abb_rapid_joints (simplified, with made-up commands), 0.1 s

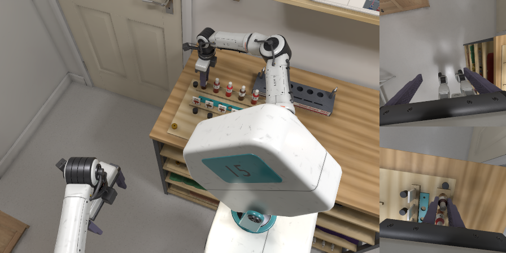R joints -55 108 26 68 -68 66 -16, 407 -624 66, 0 0 -100, 1 -100 0, 26. L joints 117 25 -94 94 -65 96 -111, 432 86 306, 0 0 -100, 0 -100 0, 128. Torso joints 390. Base. Camera 128 234 1172, 19 -47 -86, -93 -38 0
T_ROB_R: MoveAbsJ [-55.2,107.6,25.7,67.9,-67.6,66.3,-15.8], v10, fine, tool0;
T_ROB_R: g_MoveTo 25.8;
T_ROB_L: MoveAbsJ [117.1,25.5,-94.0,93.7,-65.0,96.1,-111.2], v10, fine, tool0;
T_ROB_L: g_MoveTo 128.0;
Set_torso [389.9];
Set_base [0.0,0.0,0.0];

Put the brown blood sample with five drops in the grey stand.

T_ROB_R: MoveAbsJ [-55.0,107.6,25.7,67.9,-67.7,66.5,-15.8], v10, fine, tool0;
T_ROB_R: g_MoveTo 0.0;
Set_base [0.1,0.0,0.0];
